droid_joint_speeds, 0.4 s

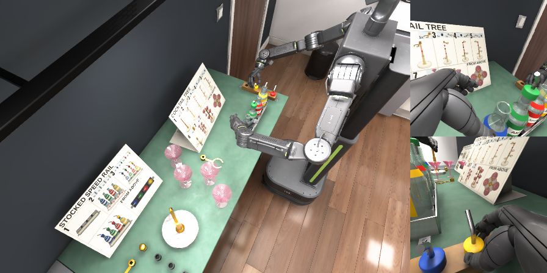R joints 36 21 -54 51 111 -57 -47, 483 -51 45, -45 50 -74, 66 74 10, 25, tips 13 19 104, 20 56 106, 5 57 106, -8 34 52, -17 33 47. L joints -19 63 6 93 124 -55 -20, 405 352 201, -15 -76 -64, -98 19 0, 81, tips 13 11 103, 17 -89 104, 3 -90 105, -10 -90 102, -24 -88 86. Torso joints 881. Base. Camera 185 1083 1205, 29 -46 -84, -87 -49 -3

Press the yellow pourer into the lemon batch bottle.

[0.00, 0.18, -0.02, 0.40, -0.07, 0.05, 0.30, 0.88, 0.000, 0.000, 0.000, 0.000, 0.000, 0.000, 0.000, 0.000, 0.000, 0.000, 0.000, -0.003, 0.000, 0.000, -0.004, 0.00, 0.00, 0.00, 0.00, 0.00, 0.00, 0.00, 0.00, 0.000, 0.000, 0.000, 0.000, 0.000, 0.000, 0.000, 0.000, 0.000, 0.000, 0.000, 0.000, 0.000, 0.000, 0.000, 0.000, 0.000, 0.000, 0.000]
